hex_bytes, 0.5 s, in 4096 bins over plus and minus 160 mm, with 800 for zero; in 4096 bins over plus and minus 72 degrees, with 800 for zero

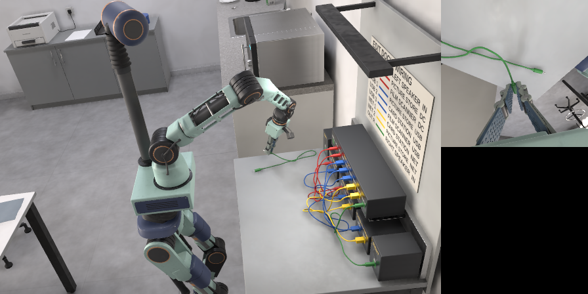R 81 1080 1550, -28 93 22, -64 -1 -76, 11. Base. Camera 1160, -8 55 83, 99 13 0

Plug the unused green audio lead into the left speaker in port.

97064475197A7E2BD2FFF800800800
